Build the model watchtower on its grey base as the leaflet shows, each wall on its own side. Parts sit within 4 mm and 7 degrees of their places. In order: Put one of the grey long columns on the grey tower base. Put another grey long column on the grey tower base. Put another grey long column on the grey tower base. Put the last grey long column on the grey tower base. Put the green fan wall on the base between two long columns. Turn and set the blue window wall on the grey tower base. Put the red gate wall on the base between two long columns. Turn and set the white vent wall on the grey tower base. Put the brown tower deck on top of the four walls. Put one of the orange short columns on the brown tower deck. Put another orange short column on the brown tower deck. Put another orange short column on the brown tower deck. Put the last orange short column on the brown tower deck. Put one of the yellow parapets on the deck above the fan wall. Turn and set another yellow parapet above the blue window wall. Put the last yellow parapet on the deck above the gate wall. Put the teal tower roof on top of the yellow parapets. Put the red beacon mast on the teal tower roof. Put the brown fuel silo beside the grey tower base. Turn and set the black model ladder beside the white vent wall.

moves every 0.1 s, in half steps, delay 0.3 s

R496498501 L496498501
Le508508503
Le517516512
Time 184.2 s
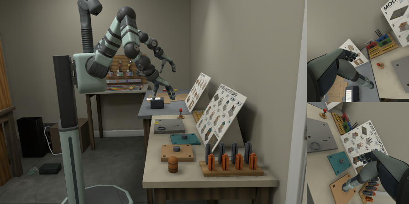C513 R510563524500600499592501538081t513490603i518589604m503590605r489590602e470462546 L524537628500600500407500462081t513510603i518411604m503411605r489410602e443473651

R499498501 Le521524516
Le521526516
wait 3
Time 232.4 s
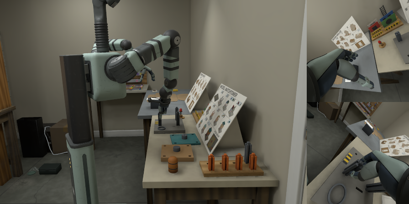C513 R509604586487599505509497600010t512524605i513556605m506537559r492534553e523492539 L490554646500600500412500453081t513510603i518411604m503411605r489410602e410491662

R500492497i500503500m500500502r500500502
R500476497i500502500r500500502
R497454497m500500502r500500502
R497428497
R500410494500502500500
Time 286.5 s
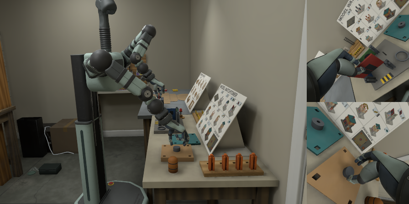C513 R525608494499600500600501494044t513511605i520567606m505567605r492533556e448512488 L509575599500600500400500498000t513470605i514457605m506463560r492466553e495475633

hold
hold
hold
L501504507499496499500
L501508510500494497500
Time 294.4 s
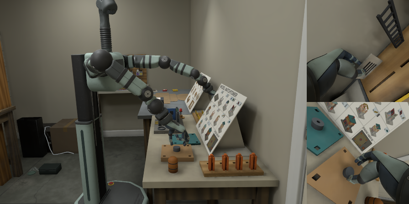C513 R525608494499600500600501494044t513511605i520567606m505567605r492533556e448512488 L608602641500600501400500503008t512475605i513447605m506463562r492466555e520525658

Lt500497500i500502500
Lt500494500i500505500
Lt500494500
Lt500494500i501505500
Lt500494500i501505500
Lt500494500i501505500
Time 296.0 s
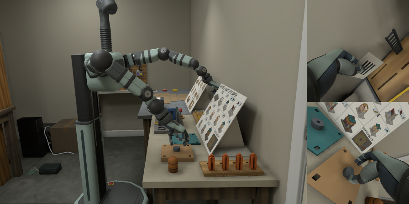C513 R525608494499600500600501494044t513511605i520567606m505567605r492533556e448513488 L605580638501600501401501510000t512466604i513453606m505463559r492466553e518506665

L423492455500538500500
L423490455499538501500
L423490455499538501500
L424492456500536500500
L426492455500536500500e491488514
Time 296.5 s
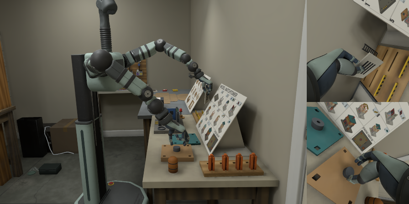C513 R525608494499600500600501494044t513511605i520567606m505567605r492533556e448513488 L585576626501600500410501543000t512467605i514454606m505463559r492466553e513494675

L426490455499538501500
L424490456499538501500t501496499
L424490456499538501500
L424490454500538500500
L424492454500536500500
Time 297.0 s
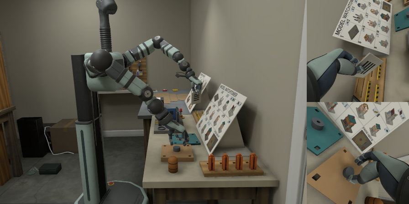C513 R525608494499600500600501494044t513511605i520567606m505567605r492533556e448512488 L564574613501600500431501572000t512467605i514454606m505463559r492466553e509489679

L423492455499536501500
L424492456500538503500
L426490455500538500500
L426490455500536500500
L424492456500536500500
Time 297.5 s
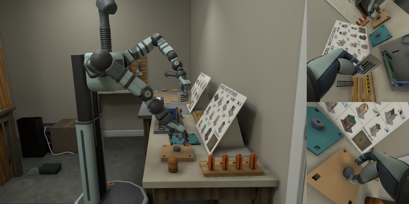C513 R525608494499600500600501494044t513511605i520567606m505567605r492533556e448512488 L546572601500600499457501590000t513467605i514453606m505463559r492466553e508486677

L427500459499536501500
L437508464499530501500e510510473
L459522478500520500500
L480530491500510500500
L494520500
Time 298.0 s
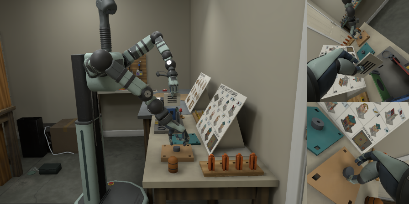C513 R525608494499600500600501494044t513511605i520567606m505567605r492533556e448512488 L525572588500600499492501600000t513467605i514453606m505463559r492466553e508483669

hold
hold
L497498503
hold
hold
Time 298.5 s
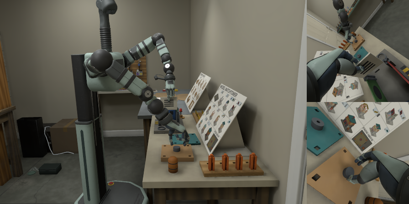C513 R525608494499600500600501494044t513511605i520567606m505567605r492533556e448512488 L523576586500600500497500600000t513467605i514453606m505463559r492466553e510486667

hold
hold
L497502503497498500500
L496506501494496500500
L496506501493496498500
L497504503494496500500
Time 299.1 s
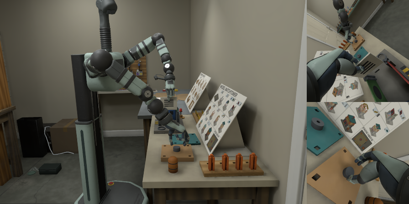C513 R525608494499600500600501494044t513511605i520567606m505567605r492533556e448512488 L523576586500600500497500600000t513467605i514453606m505463559r492466553e510486667

L497502503
hold
hold
hold
hold
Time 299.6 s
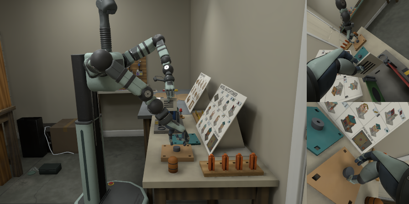C513 R525608494499600500600501494044t513511605i520567606m505567605r492533556e448512488 L522577586500600495493505600000t513467605i514453606m505463559r492466553e511488668

hold
L499504501
L499510501
L499512501
L499512501
L499512504
L499510504
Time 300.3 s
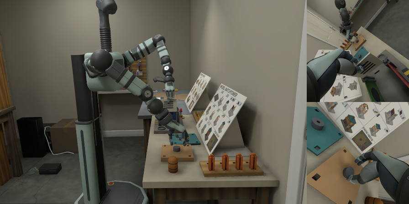C513 R525608494499600500600501494044t513511605i520567606m505567605r492533556e448512488 L522579586500600495493505600000t513467605i514453606m505463559r492466553e511489668

L497506503
hold
hold
hold
L499518501
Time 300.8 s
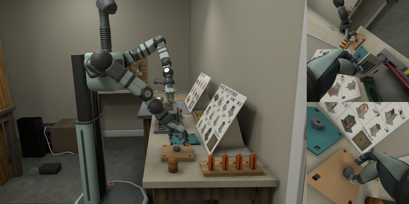C513 R525608494499600500600501494044t513511605i520567606m505567605r492533556e448512488 L522582586500600495493505600000t513467605i514453606m505463559r492466553e512490667

L499542501499500499500
L500560503
L500568503499502499500
L499560501
L497544503
L497524503
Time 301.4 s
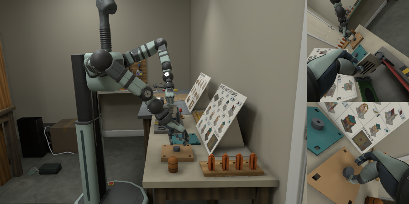C513 R525608494499600500600501494044t513511605i520567606m505567605r492533556e448512488 L522590586501600495493505600000t513467605i514453606m505463559r492466553e515496665

L497510503
hold
hold
hold
R493508501499500499500 Lt502493497i501507497m500500499r500499499
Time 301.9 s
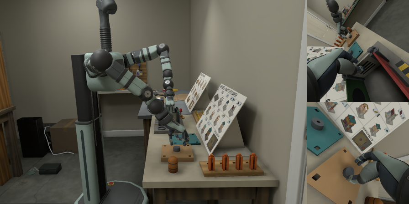C513 R525608494499600500600501494044t513511605i520567606m505567605r492533556e448512488 L522600586501600494494506600000t513467605i514453606m505463559r492466553e517504663

R487520501497500497500 L499500501t502490496i501510496m500500497r500500498
R487524501 Lt502490496r500500498
R493520501 Lt502489496m500500497r500500498
R497512503 Lr500500498
Lm500500498r500500498
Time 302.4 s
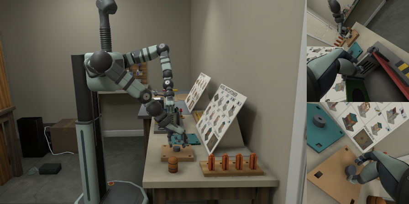C513 R524612494501600499600499494044t513511605i520567606m505567605r492533556e448514487 L522601586501600495494505600000t513466604i514454605m505463557r492466551e517504662

hold
Rt500502500i500498500m500498500 Lt501492498i501507498r500500499
Rt500505500i500495500m500495500 Lt500497499i500503499
Rm500495500 Lt500501500i500500499m500500501r500500501
Rt500505500i500494500m500495500 Li500499500
Rt500505500i500494500m500495500 Lt500501500i500499500
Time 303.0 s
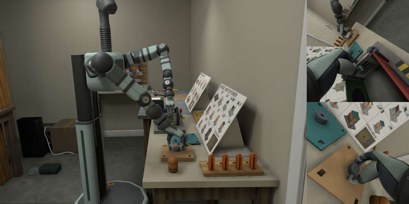C513 R523613494501600499600499494043t513511605i520567606m505567605r492533556e449515488 L522601586501600495494505600000t513466604i514454605m505463554r492466549e517504662

Rt500505500i500494500m500495500 Li500499500
Rt500505500m500495500 Lt500503500i499497500
Rt500501500i500498500m500499500 Lt500507500i499494500m500500502r500500502
Rt500506499i500496499m500498499r500500499 Lt500506500m500499503r500500504
Rt500510497i500494498m500497498r500500497 Lm500499503r500500504
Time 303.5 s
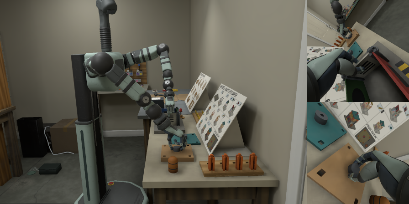C513 R523613494501600499600499494028t513518605i520559606m505559605r492533556e449515488 L522601586501600495494505600000t512468605i514452605m505463555r492466550e517504662

Rt501512497i499493498m500496498 Lm500500502r500500503
Ri499493498m500495498r500500497 Lm500500502
R500494503m500495499 Lr500500501
R498476507r500500498e489496497 L500496503m500500502
R498454516r500500498 L500490503
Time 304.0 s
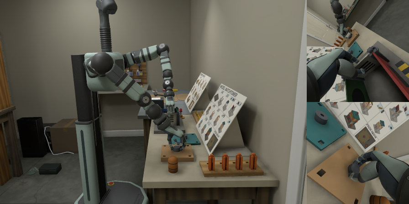C513 R523614494501600499600499494026t513519604i520558605m505558605r492533553e449515488 L522601586501600495494505600007t512474605i513447605m505462559r492466554e517504662

R498438538 L497472503
R498432564r500500498 L496454504m500501501e491470514
R497442586 L498432507500498500500e484454521
R497456600 L501416510500496500500e477444525
R497464606501498501500r500501498 L504424530501484501500m500500501
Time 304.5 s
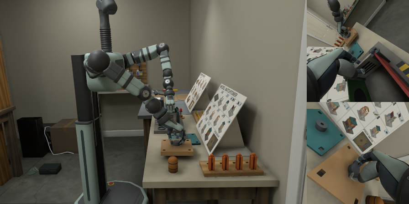C513 R523606497501600499600499494026t513519605i520557605m505558605r492534550e445512487 L522598586501600495494506600007t512475605i513446605m506463561r492466555e517502663

R498468607 L508444551501472501500
R500468609 L510466565501466501500
R498468607 L512480569501464501500
R497470609501498501500r500501499e570466558 L512488569501462501500
R498470607e570468566 L510490568503462500500
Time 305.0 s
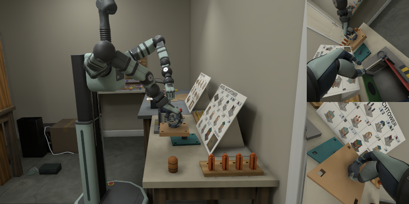C513 R523594524501600499600499495026t513519605i520557605m505558605r492534548e453503492 L523580592501600495482505598007t512475605i513446605m506463562r492466555e510488673

R497470606 L512488567503462500500
R496470605 L512486567500464500500
R497468606 L510488568500464500500
R498470607500498500500 L510488568503462500500
R498480602 L510488565503462500500e473492535
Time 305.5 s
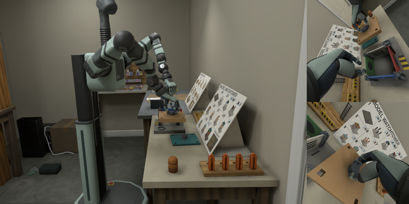C513 R524586553500600500600500496026t513519605i520557605m505558605r492535547e471492509 L527576610501600497449503586007t512475605i513446605m506463563r492466555e503483687

R497492589 L509488564501464501500
R498508564 L510488565503464503500
R497518534 L512488564503462500500
R497514511 L510488562503462500500
L509486561501464501500
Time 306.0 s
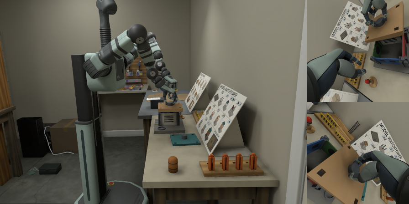C513 R524580583500600500600500498026t513519605i520557605m505558605r492535547e485485540 L530573631501600498420502560007t512475605i513446605m506463563r492466555e493481700

L509488558501466501500
L508492554503470500500
L506502541503476500500
L502510525501484501500
Rt502511498r500501500 L500508511
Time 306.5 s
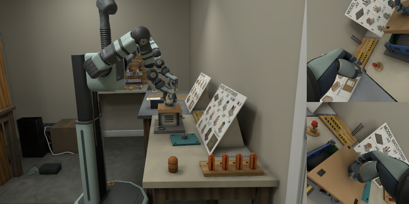C513 R523583586500600500600500497026t513519605i520557605m505558605r492535547e486486542 L534570648500600499405500530007t512475605i513446605m506463563r492466555e485478705

hold
hold
hold
hold
hold
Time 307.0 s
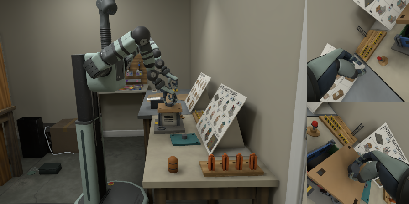C513 R524583586500600500600500497026t513519605i520557605m505557605r492536547e486486542 L535571653499600500402499521007t512475605i513446605m506463563r492466555e485479706

R497500497 L497498494
hold
hold
R497498497
hold
hold
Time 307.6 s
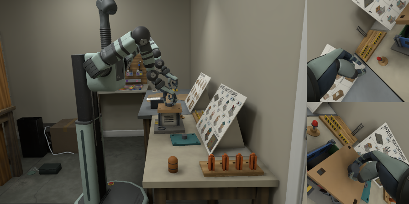C513 R524583585500600500600500498026t514519605i520557605m505557605r492536547e486486542 L534571652499600500402499521007t512475605i513446605m506463563r492466555e486478705

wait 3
R496498515
R494498534500498500500
R492498547499496499500e512508544
R492500552
R492504544499498499500
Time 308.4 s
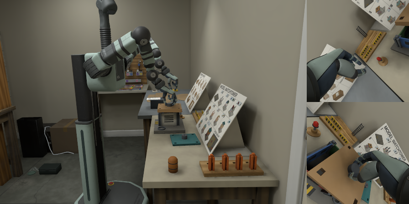C513 R523583588500600500600500498026t514519605i520557605m505557605r492536547e487486543 L534571652499600500402499521007t512475605i513446605m506463563r492466555e486478705

R494508528
R496510513
R499508501
R499508496
R499508499
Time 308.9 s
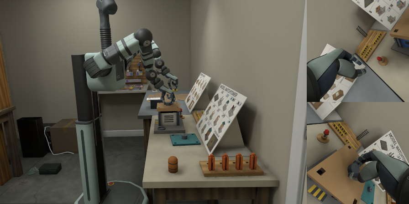C513 R522585599501600499600499500026t514519605i520557605m505557605r492536547e489488556 L534571653499600500402499521007t512475605i513446605m506463563r492466555e486478705

R497508500
R497508500
R497506500
R497504497
R497502497
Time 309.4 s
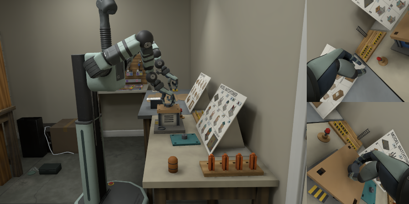C513 R522587599501600499600499500026t514519605i520557605m505557605r492536547e490490556 L534571653499600500402499521007t512475605i513446605m506463563r492466555e486478705

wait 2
Rt500506499i499496499m500498499
Rt499500500i500499500m500499500
Rt500499500i500501500m500501500
hold
Rt500499500i500501500m500501500
Ri500501500m500502500
Rt500495500i500506500m500505500
Rt500493500i500509500m500508500r500499504
